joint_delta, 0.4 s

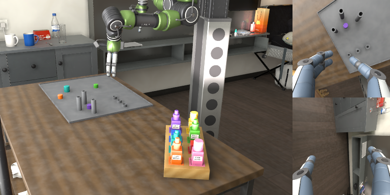R joints 66 -17 125 0 -109 0, 224 -540 275, 26 -58 -77, 31 -71 63, 126, tips 0 -75 146, 12 74 147, -12 74 147. L joints 22 -6 101 33 -109 64, 403 300 179, 8 8 -99, -17 -98 -9, 41, tips 0 29 145, 12 -29 147, -12 -29 147. Torso joints 831. Base. Camera 430 1628 574, -12 -92 -36, -99 12 2

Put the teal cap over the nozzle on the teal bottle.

R502500500500500499500 L332585394548747874500t500499500i500500500m500500500
